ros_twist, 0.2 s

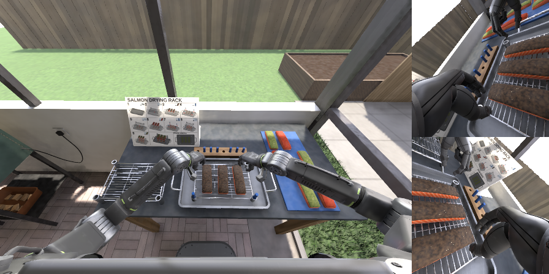R 462 -187 105, 6 5 -100, 79 60 8, 26, tips 12 20 104, 20 58 105, 6 59 105, -8 34 56, -18 33 50. L 466 31 105, 5 -5 -100, -78 62 -7, 26, tips 13 -20 105, 20 -59 105, 6 -59 106, -9 -34 55, -18 -33 49. Base. Head 0 49. Camera 132 -1 701, 66 0 -75, 0 -100 0

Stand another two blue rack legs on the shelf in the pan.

right_twist: {linear: {x: 0.229, y: 0.074, z: 0.000}, angular: {x: -0.01, y: 0.01, z: -0.56}}
right_gripper: {position: 0.026}
right_thumb: {thumb_x: 0.000, thumb_y: 0.000, thumb_z: 0.000}
right_index: {index_x: 0.000, index_y: 0.000, index_z: 0.000}
right_middle: {middle_x: 0.000, middle_y: 0.000, middle_z: 0.000}
right_ring: {ring_x: 0.000, ring_y: 0.000, ring_z: 0.000}
right_little: {little_x: 0.000, little_y: 0.000, little_z: 0.000}
left_twist: {linear: {x: 0.227, y: -0.043, z: -0.005}, angular: {x: -0.01, y: 0.00, z: 0.54}}
left_gripper: {position: 0.026}
left_thumb: {thumb_x: 0.000, thumb_y: 0.000, thumb_z: 0.000}
left_index: {index_x: 0.000, index_y: 0.000, index_z: 0.000}
left_middle: {middle_x: 0.000, middle_y: 0.000, middle_z: 0.000}
left_ring: {ring_x: 0.000, ring_y: 0.000, ring_z: 0.000}
left_little: {little_x: 0.000, little_y: 0.000, little_z: 0.000}
cmd_vel: {linear: {x: 0.000, y: 0.000}, angular: {z: 0.00}}
head: {pan: 0.00, tilt: 0.00}
